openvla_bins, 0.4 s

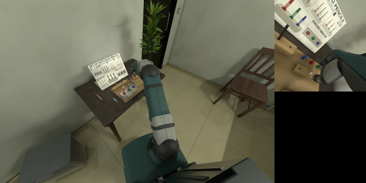R -33 -181 1026, 18 55 82, -47 -68 56, 11, tips 15 28 125, 15 66 125, 6 43 74. Base. Camera 728, 0 -66 -75

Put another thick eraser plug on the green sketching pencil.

129 129 131 128 129 128 30 128 128 128 128 128 128 128 128 128 128 128 128
